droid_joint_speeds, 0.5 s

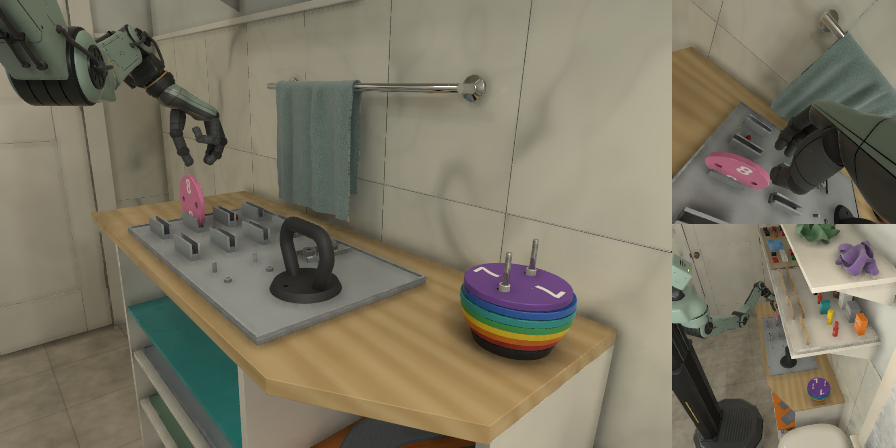R joints -70 50 54 -35 -90 58, 439 648 185, 2 -8 -100, 100 10 1, 26, tips 19 33 148, 31 79 150, 9 78 150, -13 48 79. Torso joints 642. Base. Camera 225 -427 345, 45 84 -29, 88 -47 1

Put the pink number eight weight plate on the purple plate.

[-0.09, 0.09, -0.30, -0.06, 0.20, 0.07, 0.78, 0.000, 0.000, 0.000, 0.000, 0.000, 0.000, 0.000, 0.000, 0.000, 0.000, 0.000, 0.000, 0.000, 0.000, 0.000, 0.000]
